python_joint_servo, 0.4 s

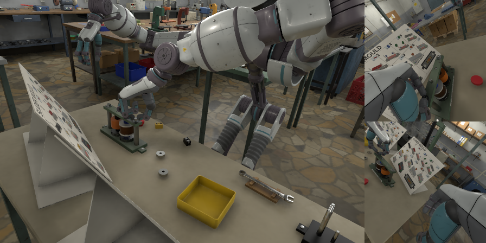R joints 17 78 42 115 90 -81 -1, 574 -531 203, 0 0 -100, 94 35 0, 51, tips 21 22 153, 30 93 155, 6 94 154. L joints 154 28 -124 112 86 -33 40, 690 -67 112, 0 0 -100, -66 76 0, 0, tips 23 -45 132, 27 -72 136, 9 -56 78. Torso joints 348. Base. Camera 1152 531 514, -67 -57 -47, -67 74 7
right.servo_j([0.301, 1.355, 0.725, 2.011, 1.577, -1.411, -0.022])
right.gripper.move(0.051)
right.move_thumb(0.021, 0.022, 0.153)
right.move_index(0.030, 0.093, 0.155)
right.move_middle(0.006, 0.094, 0.154)
left.servo_j([2.691, 0.484, -2.158, 1.958, 1.499, -0.570, 0.693])
left.gripper.move(0.000)
left.move_thumb(0.023, -0.045, 0.132)
left.move_index(0.027, -0.072, 0.136)
left.move_middle(0.009, -0.056, 0.078)
torso.move(0.348)
base.move(0.000, 0.000, 0.000)

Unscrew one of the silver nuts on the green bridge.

right.servo_j([0.299, 1.351, 0.726, 2.011, 1.575, -1.411, -0.025])
left.servo_j([2.601, 0.449, -2.011, 2.037, 1.155, -1.042, 1.485])
left.move_thumb(0.025, -0.049, 0.131)
left.move_index(0.028, -0.067, 0.132)
torso.move(0.350)
